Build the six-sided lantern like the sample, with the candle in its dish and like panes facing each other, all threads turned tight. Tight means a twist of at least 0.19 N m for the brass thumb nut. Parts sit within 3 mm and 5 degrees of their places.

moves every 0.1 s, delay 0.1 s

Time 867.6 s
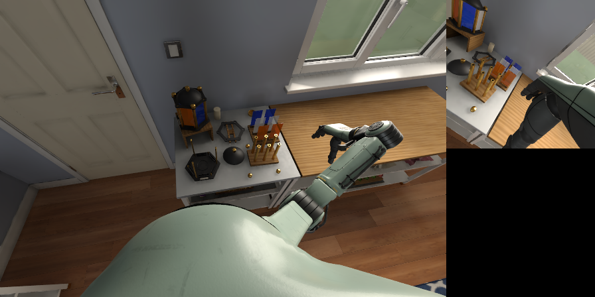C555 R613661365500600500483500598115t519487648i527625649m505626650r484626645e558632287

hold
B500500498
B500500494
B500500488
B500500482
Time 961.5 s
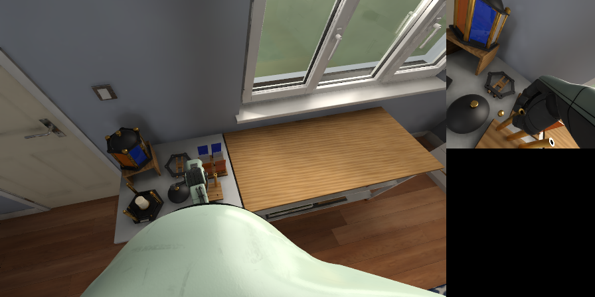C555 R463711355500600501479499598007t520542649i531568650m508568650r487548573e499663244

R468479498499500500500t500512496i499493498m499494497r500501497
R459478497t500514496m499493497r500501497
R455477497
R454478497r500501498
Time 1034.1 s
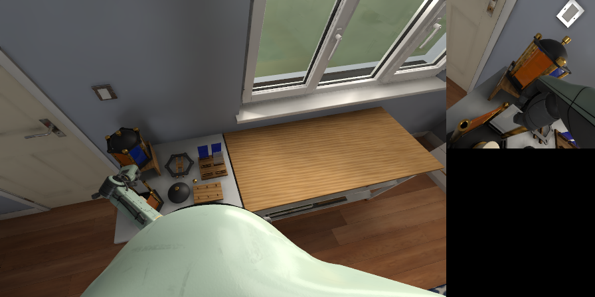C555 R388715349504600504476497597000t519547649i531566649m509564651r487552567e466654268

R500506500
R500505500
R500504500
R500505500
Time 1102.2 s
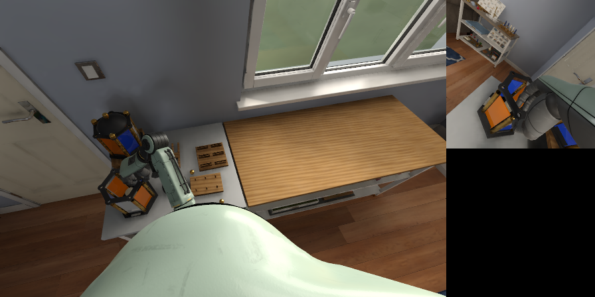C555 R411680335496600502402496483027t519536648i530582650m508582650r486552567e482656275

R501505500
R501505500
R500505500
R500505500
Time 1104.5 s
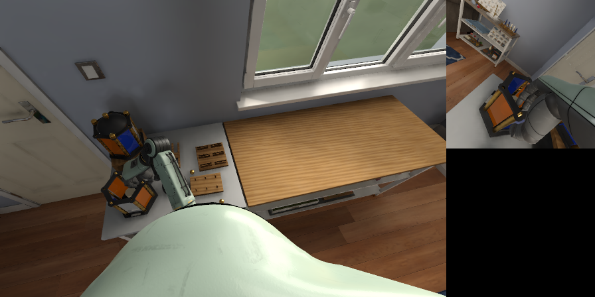C555 R412685335496600502402496483045t519525649i530588650m508589650r487549577e483657274

R500479500
R500482500
R500488500
R500494500
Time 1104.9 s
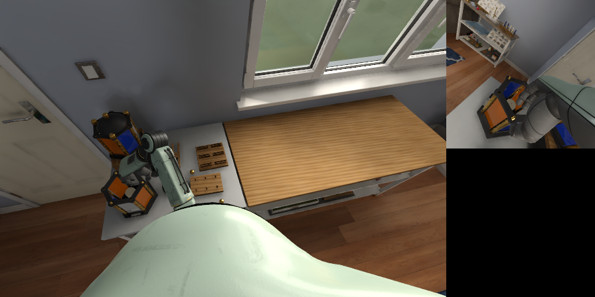C555 R412677335496600502402496483044t520525649i530588650m508588650r487548579e481656276

R500498500
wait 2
Rt500499500
Rt500495500i500506501m499495498
Rt500484501i497518502m498480485
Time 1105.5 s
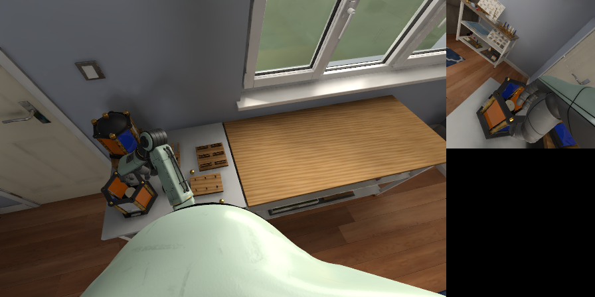C555 R412675335496600502402496483044t520525649i530588650m508588650r487548579e481655277

Rt500473501i494525501m499466461
Rt500470499i492526499m500472450
Rt500477497i493519497m501486458
Ri495512497m501497482
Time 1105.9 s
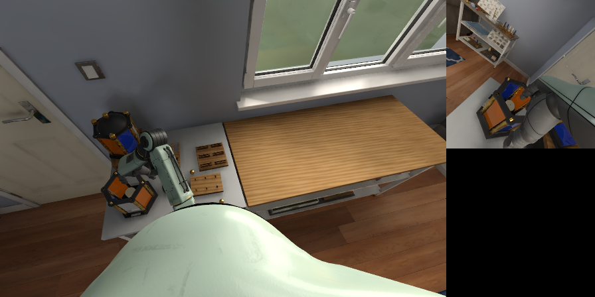C555 R412675335496600502402496483071t519495650i523617651m507553604r487548579e481655277

Rm501499493
Rm500500496
Rt500505501i499498501m500501496
R505500499t500509501i500495501
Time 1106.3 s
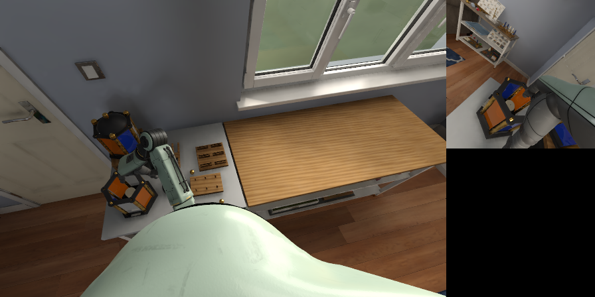C555 R412675335496600502402496483082t519487648i520624649m508552591r487548579e481655277

R511500499500502500500t500512501i500492501
R521501498500504500500t500511500i500491501
R531502497500505500500t500511500i500490500
R541506496500505499500t500511500i500490500
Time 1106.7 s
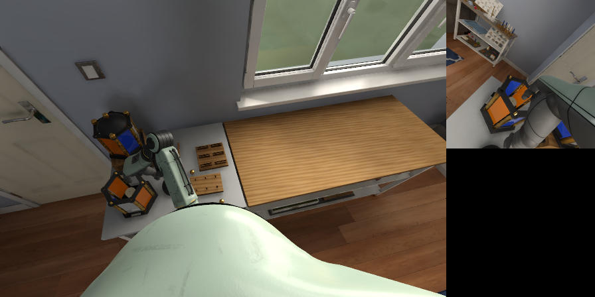C555 R419676334496600502401496487063t520501649i520614650m508553589r487548579e484657274

R546510496499506499500t500511500i500489500
R547514496499507499500t500511500i500490500
R547516496500508499500t500510500i500489500
R546519496500507499500t500509500i500489500
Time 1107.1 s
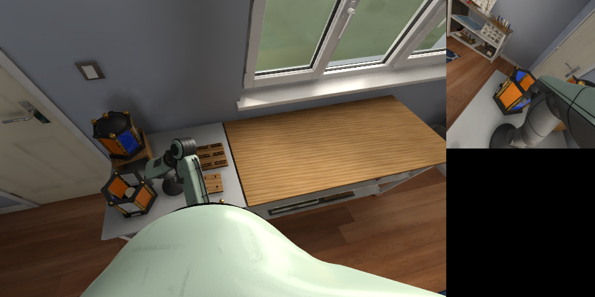C555 R438681333496600502400496497043t520515649i520601650m508553589r487548579e492660265

R545521496499507498500t500509500i500489500
R545522496499507498500t500504500i500493500
R545523497500507498500t500504499i500494499m500500499r500500499
R545523497500507498500t500498500i500499500m500500501r500500501
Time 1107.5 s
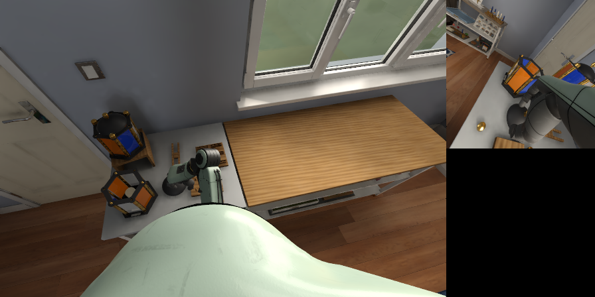C555 R459690331497600501400497508028t520523649i520589650m508553589r487548579e498662254

R545522496499507498500t500501500i500497500m500500501
R545522496499507499500t500502500r500500501
R545523496500507499500t501513498i501487498m500500497r500500497
R544523496500507498500t500502500i500498500m500500499r500500499
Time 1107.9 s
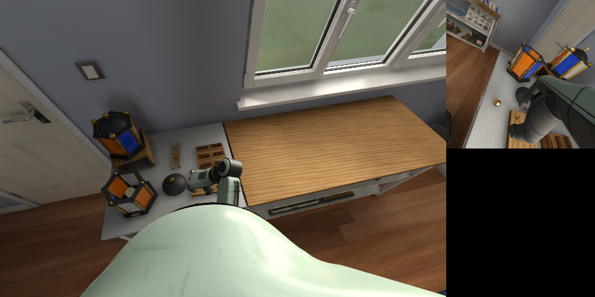C555 R478699329497600501402497519025t520525648i520586650m508552590r487548580e499663246

R543522496499507498500t500504500i500496500
R538520497499506498500t499496501i499505501m500500502
R530519498500505498500r500500501
R519519499500503498500
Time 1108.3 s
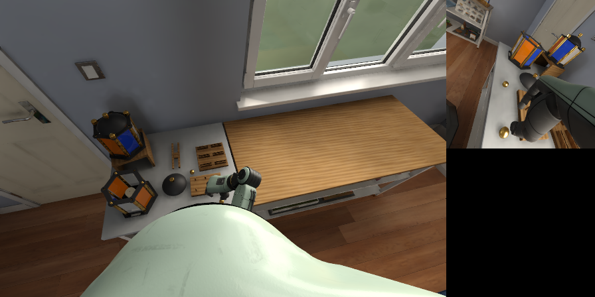C555 R496709327498600500404498528020t520529648i520583650m508552589r487548579e499663243

R510518500
R504513500
R501508500
hold
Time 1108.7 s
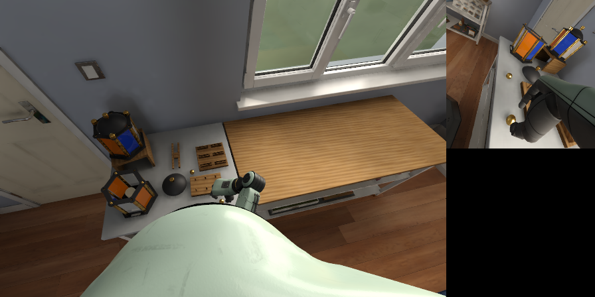C555 R500715327499600500405500530022t519527649i520585650m508552590r487548580e499663243

R499501500
hold
hold
R500504500
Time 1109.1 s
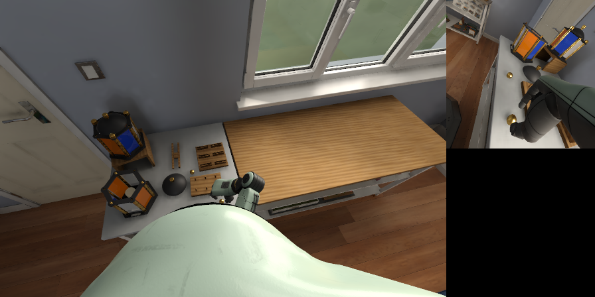C555 R500716327500600500405500530022t519527649i520585650m508552590r487548580e499663243

R499509500
R499514500
R500517501
R500514500
